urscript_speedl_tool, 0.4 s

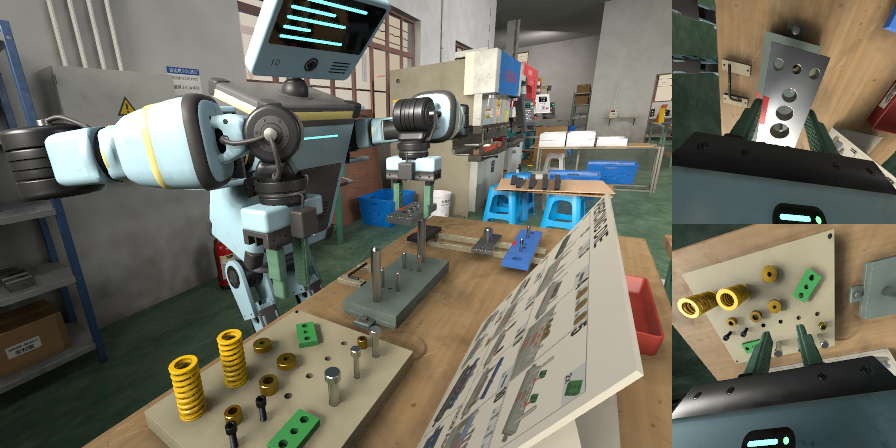R -76 215 444, 1 100 -1, 59 0 81, 34. L 166 198 753, 0 100 1, 81 1 -59, 58. Base. Camera 377, -2 28 96, 100 6 0

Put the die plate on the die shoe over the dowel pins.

speedl(in_tool([-0.004, -0.144, 0.133, -0.01, 0.00, 0.00]), a=5) # right
rq_move(175) # right
speedl(in_tool([-0.130, -0.001, 0.127, -0.01, -0.01, 0.00]), a=5) # left
rq_move(144) # left
set_base([0.000, 0.000, 0.000])
